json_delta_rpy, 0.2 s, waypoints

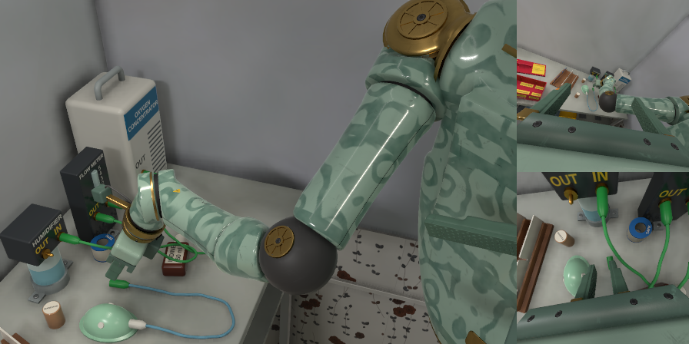R 419 -536 876, 35 -36 -87, -69 -72 2, 24. L 339 4 1274, 28 -92 -27, -87 -36 35, 110. Base. Camera 578 151 1580, -45 -66 -60, -82 57 -1

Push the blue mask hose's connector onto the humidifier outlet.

{"right": {"position": {"x": -6.1, "y": -7.9, "z": -22.2}, "rotation": {"roll": -0.1, "pitch": 0.1, "yaw": -0.1}, "grip": 0.26}, "left": {"position": {"x": -0.2, "y": -0.1, "z": 0.0}}, "base": {"forward": -0.1, "left": 0.1, "turn_left": 0.0}}
